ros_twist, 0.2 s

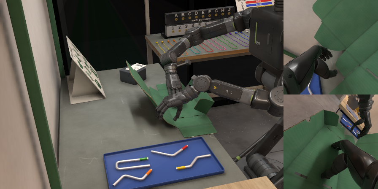R 504 -44 865, 2 3 -100, 3 100 3, 96, tips 15 -13 122, 21 106 124, 4 106 125, -13 107 122, -28 104 102. L 621 191 916, 23 -6 -97, -94 24 -24, 50, tips 15 -14 124, 21 -79 125, 4 -80 125, -12 -80 121, -28 -82 109. Base. Camera 959 1402 1646, -17 -88 -44, -98 21 -6

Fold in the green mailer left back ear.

right_twist: {linear: {x: 0.000, y: 0.000, z: 0.000}, angular: {x: 0.00, y: 0.00, z: 0.00}}
right_gripper: {position: 0.089}
right_thumb: {thumb_x: 0.000, thumb_y: 0.000, thumb_z: 0.000}
right_index: {index_x: 0.000, index_y: 0.000, index_z: 0.000}
right_middle: {middle_x: 0.000, middle_y: 0.000, middle_z: 0.000}
right_ring: {ring_x: 0.000, ring_y: 0.000, ring_z: 0.000}
right_little: {little_x: 0.000, little_y: 0.000, little_z: 0.000}
left_twist: {linear: {x: -0.003, y: 0.004, z: -0.130}, angular: {x: 0.00, y: 0.00, z: 0.00}}
left_gripper: {position: 0.051}
left_thumb: {thumb_x: 0.000, thumb_y: 0.000, thumb_z: 0.000}
left_index: {index_x: 0.000, index_y: 0.000, index_z: 0.000}
left_middle: {middle_x: 0.000, middle_y: 0.000, middle_z: 0.000}
left_ring: {ring_x: 0.000, ring_y: 0.000, ring_z: 0.000}
left_little: {little_x: 0.000, little_y: 0.000, little_z: 0.000}
cmd_vel: {linear: {x: 0.000, y: 0.000}, angular: {z: 0.00}}
